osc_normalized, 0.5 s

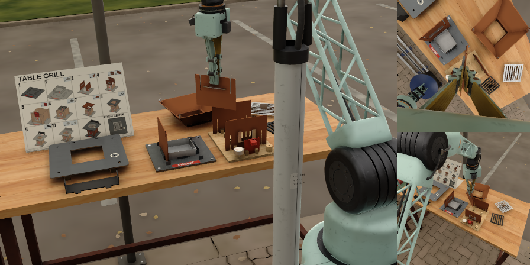R 894 66 258, 1 0 -100, 73 -69 1, 2. Camera -765 568 852, 88 -23 -42, -27 -96 -5

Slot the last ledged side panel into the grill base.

[-0.087, 0.376, -0.092, 0.000, 0.008, -0.577, 1.00]
